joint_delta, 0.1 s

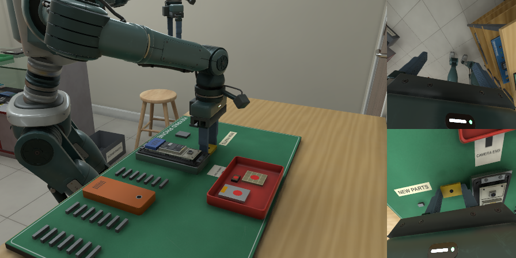R joints 65 90 -82 114 -97 74 -111, 339 -433 26, 0 0 -100, -70 -72 0, 45. L joints 93 52 -79 103 -85 102 -128, 453 242 196, 0 0 -100, 0 -100 0, 110. Torso joints 402. Base. Camera 65 -1098 383, 31 86 -40, 94 -33 1

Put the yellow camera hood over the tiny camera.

R506504508505507513499487 B500500500
